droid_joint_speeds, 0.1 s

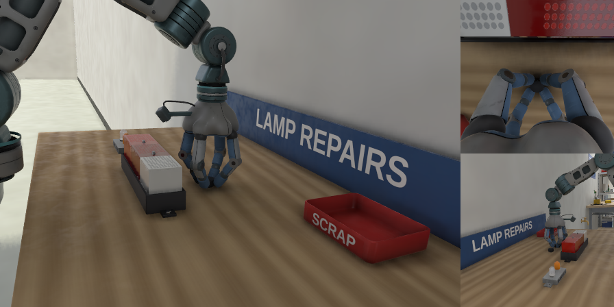R joints 38 -38 23 102 0 55 -48, 580 -100 869, 0 0 -100, 67 74 0, 22, tips 0 -21 156, 20 0 157, 0 20 157, -20 0 157. Torso joints 527. Base. Camera 340 -815 1130, 36 90 -27, 93 -36 5

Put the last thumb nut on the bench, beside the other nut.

[0.01, -0.01, -0.02, -0.01, 0.00, 0.03, -0.09, 0.86, 0.000, -0.022, 0.011, 0.012, 0.000, 0.001, 0.000, 0.031, 0.000, -0.021, 0.000, 0.010, 0.000, 0.000, 0.000, 0.00]
